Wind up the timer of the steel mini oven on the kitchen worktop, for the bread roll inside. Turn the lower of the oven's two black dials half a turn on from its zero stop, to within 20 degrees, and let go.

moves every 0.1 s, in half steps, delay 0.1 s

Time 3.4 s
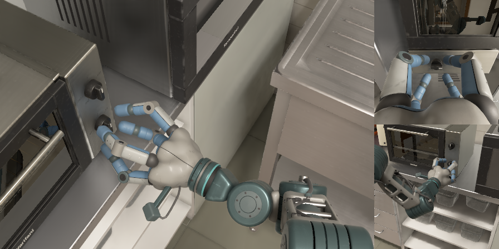C557 R467691370415500552537429560049t500465657i533500657m500533657r467500657e536647296

R489500507500500500500t500504500i495500500m500495500r505500500
Rt500504500i495500500m500495500r505500500
Rt500504500i495500500m500495500r505500500
Rt500504500i495500500m500495500r505500500
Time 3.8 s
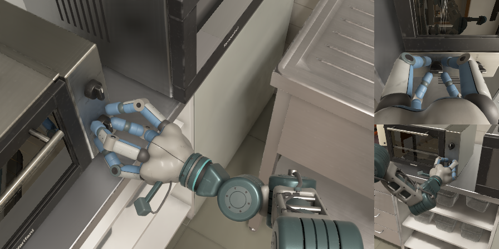C557 R464691371415500552537429561037t500471657i527500657m500527657r473500657e534647297

Rt500504500i495500500m500495500r505500500
Rt500504500i495500500m500495500r505500500
Rt500504500i500500499m500495500r501500500
Rt500501500i498500499m500498499r502500499
Rt500509495i484500492m500485492r516500492
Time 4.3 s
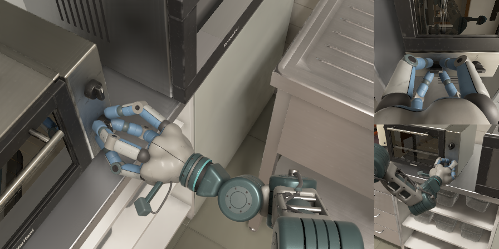C557 R465691371415500552537429561027t500476658i524500658m500522658r477500658e534647297

Rt500517491i470500484m500473484r529500484
R500500500494500503500t500523487i464500477m500465477r536500477
R500500500483500511500r535500477
R500502500466500521500
